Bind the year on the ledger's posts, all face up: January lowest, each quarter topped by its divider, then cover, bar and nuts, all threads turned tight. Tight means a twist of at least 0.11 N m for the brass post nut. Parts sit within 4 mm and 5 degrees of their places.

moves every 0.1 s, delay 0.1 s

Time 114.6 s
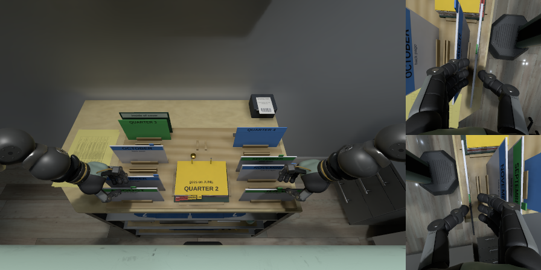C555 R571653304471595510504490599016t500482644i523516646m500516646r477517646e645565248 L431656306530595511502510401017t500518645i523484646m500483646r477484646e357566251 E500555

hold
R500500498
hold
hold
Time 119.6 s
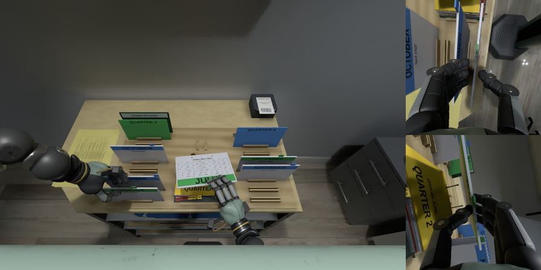C555 R511662311458499591513401505000t500491644i523506646m500506646r477507646e605624221 L431656306530595511502510401017t500518645i523484646m500483646r477484646e358566251 E500555

R490514498512509497500
R493511498509507498500
R496508499506506499500
R499505499504504500500
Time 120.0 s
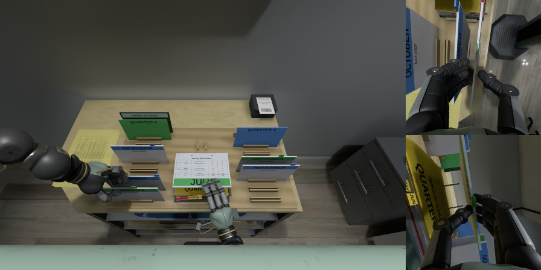C555 R507667311469485594509401487000t500491644i523506646m500506646r477507646e587632218 L431656307530595511502510401017t500518645i523484646m500483646r477484646e358566251 E500555

R501502499
R501500499
hold
R501499499501500500500
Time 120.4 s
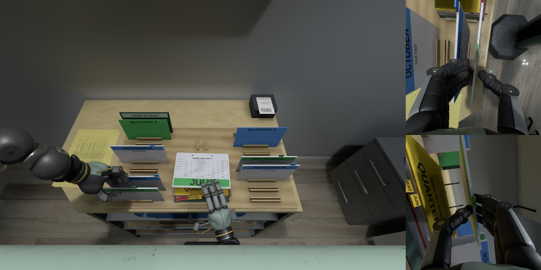C555 R507668311471483594508402485000t500491644i523506646m500506646r477507646e582633217 L431656307530595511502510401017t500518645i523484646m500483646r477484646e358566251 E500555

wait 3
Rt500528483m500479489
hold
R502500499
hold
